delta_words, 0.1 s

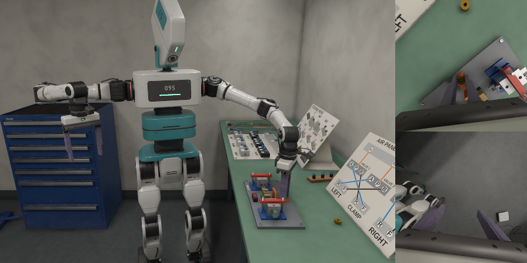R -448 394 995, 0 100 0, -78 0 -63, 100. L 343 570 969, 0 100 0, -54 0 -84, 24. Base. Camera 602, 0 29 96, 100 2 0

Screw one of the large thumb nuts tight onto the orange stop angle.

R right 0 L left 1 away 1 cw 11 close 10
